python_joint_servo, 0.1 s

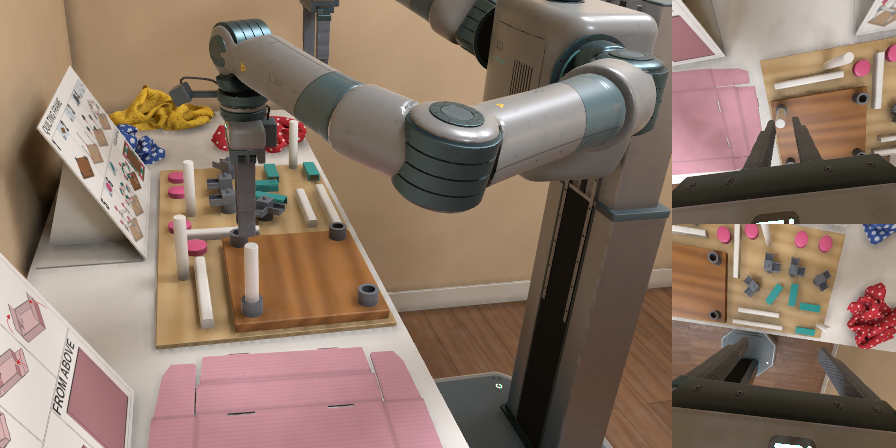R joints 120 61 -95 129 -65 98 -111, 429 -297 296, 0 0 -100, 0 -100 0, 128. L joints 90 36 -80 97 91 -99 61, 627 188 183, 0 0 -100, -2 -100 0, 32. Torso joints 686. Base. Camera 713 1100 640, -21 -87 -45, -97 22 4
right.servo_j([2.092, 1.058, -1.651, 2.243, -1.137, 1.702, -1.937])
right.gripper.move(0.128)
left.servo_j([1.570, 0.627, -1.401, 1.700, 1.589, -1.736, 1.057])
left.gripper.move(0.032)
torso.move(0.686)
base.move(0.000, 0.000, 0.000)

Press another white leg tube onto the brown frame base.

right.servo_j([2.083, 1.060, -1.656, 2.249, -1.149, 1.694, -1.937])
left.servo_j([1.579, 0.478, -1.413, 1.526, 1.569, -1.730, 1.027])
torso.move(0.692)
